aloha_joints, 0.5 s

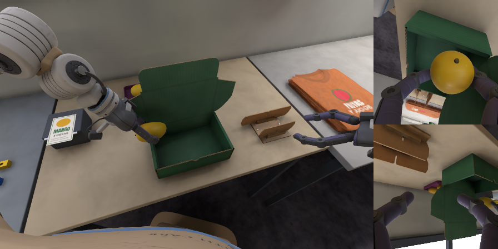R joints -43 116 25 120 -10 15 -6, 421 -233 175, 37 69 -62, -88 47 0, 63, tips 0 -40 146, 0 40 147. L joints 96 54 -85 138 -65 0 44, 325 166 140, 17 -46 -87, 68 69 -23, 48, tips 0 52 148, 0 -12 145. Torso joints 444. Base. Head 13 52. Camera 99 16 525, 59 14 -80, 22 -97 0
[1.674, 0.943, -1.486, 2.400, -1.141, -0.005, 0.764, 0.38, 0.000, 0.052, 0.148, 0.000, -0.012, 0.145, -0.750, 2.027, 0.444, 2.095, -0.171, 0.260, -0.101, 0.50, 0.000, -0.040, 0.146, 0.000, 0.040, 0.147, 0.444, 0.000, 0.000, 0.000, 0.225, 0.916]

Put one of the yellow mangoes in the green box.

[1.707, 0.426, -1.566, 2.165, -1.216, -0.330, 1.162, 0.26, 0.000, 0.046, 0.148, 0.000, 0.000, 0.139, -0.751, 2.025, 0.443, 2.097, -0.170, 0.259, -0.103, 0.51, 0.000, -0.041, 0.146, 0.000, 0.040, 0.146, 0.444, 0.000, 0.000, -0.001, 0.224, 0.916]
